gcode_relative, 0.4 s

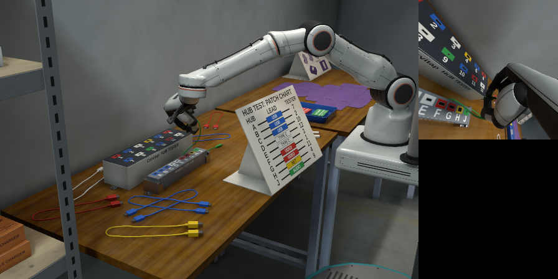R 677 337 1003, -5 -53 -84, 95 -28 13, 0, tips 25 53 154, 27 78 157, 9 65 88, -14 61 79, -31 59 72. Base. Camera -183 1638 1560, 48 -80 -36, -86 -51 1

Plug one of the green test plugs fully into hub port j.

G91 G1 X-22.3 Y-14.4 Z-33.2 A-2.0 B0.4 C-6.9 S0.2
